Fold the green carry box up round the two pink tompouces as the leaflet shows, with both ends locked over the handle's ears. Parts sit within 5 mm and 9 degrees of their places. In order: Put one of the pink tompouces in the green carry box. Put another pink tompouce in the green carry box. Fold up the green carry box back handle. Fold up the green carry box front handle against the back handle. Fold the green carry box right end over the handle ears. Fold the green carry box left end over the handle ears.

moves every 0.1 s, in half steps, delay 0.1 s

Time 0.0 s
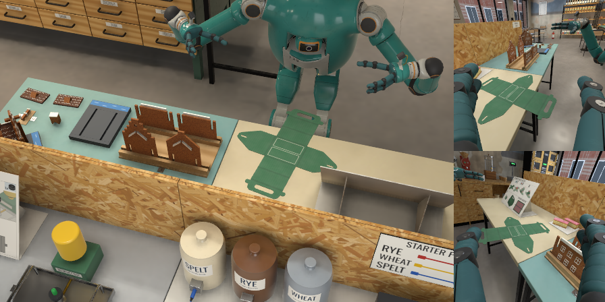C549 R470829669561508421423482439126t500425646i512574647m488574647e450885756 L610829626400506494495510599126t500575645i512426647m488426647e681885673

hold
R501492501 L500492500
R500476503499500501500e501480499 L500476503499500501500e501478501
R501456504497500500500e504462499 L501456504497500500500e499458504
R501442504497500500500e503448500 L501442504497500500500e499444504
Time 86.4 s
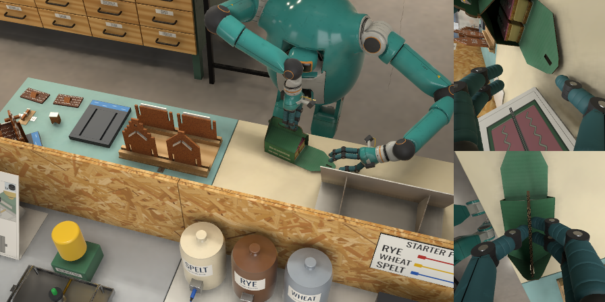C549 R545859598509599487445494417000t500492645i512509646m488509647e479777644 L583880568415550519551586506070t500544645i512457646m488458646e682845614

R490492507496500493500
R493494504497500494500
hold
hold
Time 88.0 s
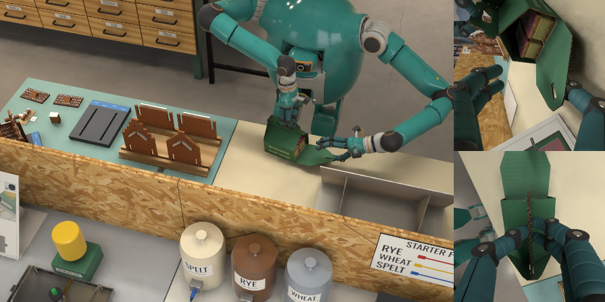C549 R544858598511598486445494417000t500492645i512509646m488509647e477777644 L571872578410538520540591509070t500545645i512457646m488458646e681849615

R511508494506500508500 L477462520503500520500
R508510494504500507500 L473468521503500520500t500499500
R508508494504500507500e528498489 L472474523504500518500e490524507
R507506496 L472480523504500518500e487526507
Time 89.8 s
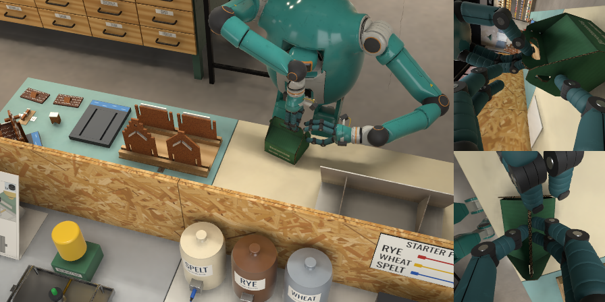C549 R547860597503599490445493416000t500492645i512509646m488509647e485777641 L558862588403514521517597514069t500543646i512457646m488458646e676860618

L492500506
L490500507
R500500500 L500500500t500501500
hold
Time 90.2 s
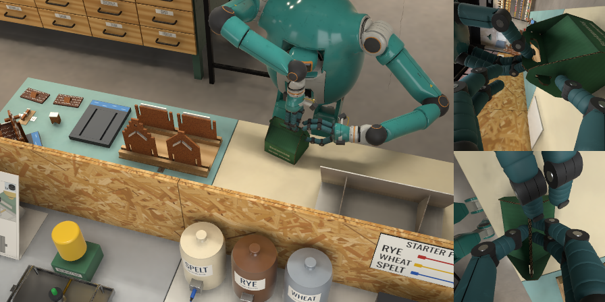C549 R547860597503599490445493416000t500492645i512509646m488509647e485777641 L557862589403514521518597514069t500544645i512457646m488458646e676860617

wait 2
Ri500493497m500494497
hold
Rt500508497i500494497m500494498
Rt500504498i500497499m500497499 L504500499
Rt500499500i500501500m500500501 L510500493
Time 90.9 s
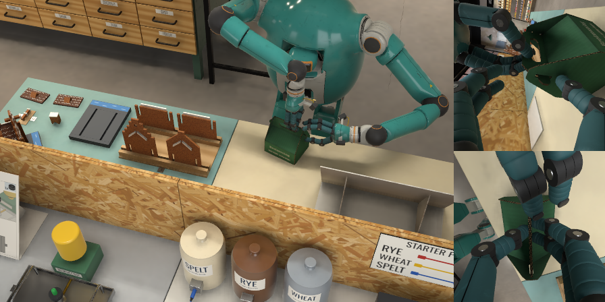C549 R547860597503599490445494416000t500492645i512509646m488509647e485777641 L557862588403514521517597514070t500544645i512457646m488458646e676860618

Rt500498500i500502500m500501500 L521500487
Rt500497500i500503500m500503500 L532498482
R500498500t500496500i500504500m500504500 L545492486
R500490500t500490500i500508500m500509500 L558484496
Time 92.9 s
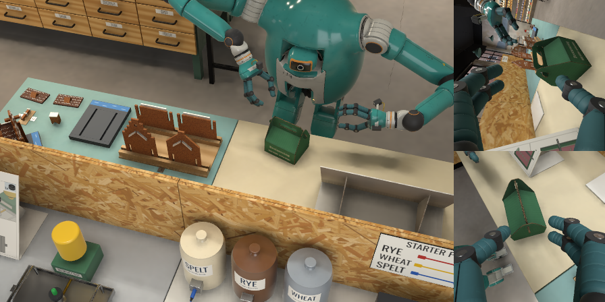C549 R520843616546572448426499433050t500466646i512533647m488533646e439782695 L587849593403514521517598514070t500544645i512457646m488458646e693849636

hold
hold
hold
hold
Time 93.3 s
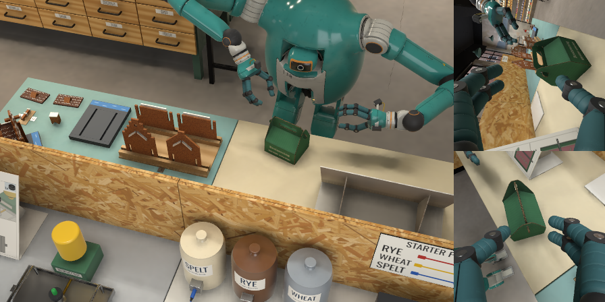C549 R520843616547571447426499433050t500466646i512533647m488533646e439782696 L587849593403514521517598514070t500544645i512457646m488458646e693849636

hold
hold
hold
hold
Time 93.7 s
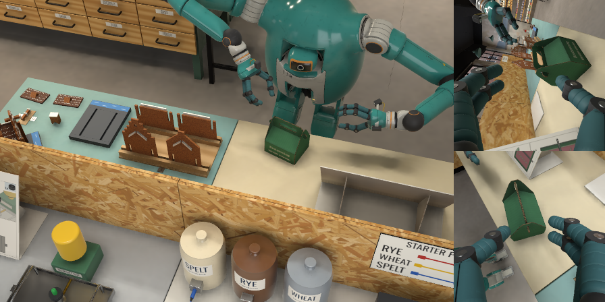C549 R520843616547571447426499433050t500466646i512533647m488533646e439782696 L587849593403514521517598514070t500544645i512457646m488458646e693849636

hold
hold
hold
hold
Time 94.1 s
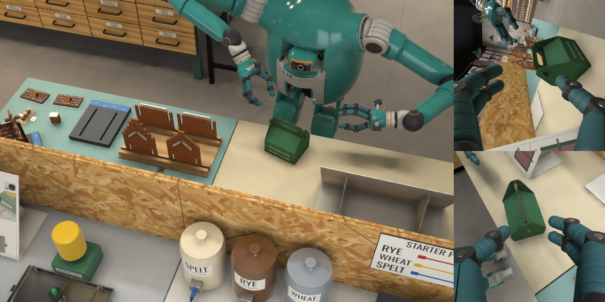C549 R520843616547571447426499433050t500466646i512533647m488533646e439782696 L587849593403514521517598514070t500544645i512457646m488458646e693849636

done
